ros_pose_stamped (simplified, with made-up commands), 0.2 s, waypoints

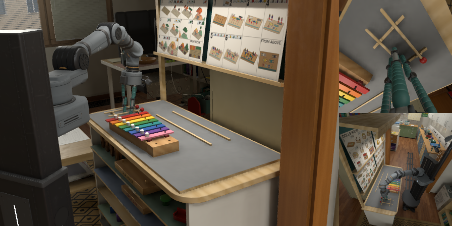R 666 98 30, -13 9 -99, 58 82 0, 29. Base. Camera -839 -883 586, 85 43 -31, 44 -90 -4
pose: {position: {x: 0.6663, y: 0.0978, z: 0.0295}, orientation: {x: -0.302, y: -0.950, z: -0.022, w: 0.076}}
gripper: {position: 0.0286}
base: {forward: 0.0000, left: 0.0000, turn_left: 0.000}

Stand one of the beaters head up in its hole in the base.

gripper: {position: 0.0086}
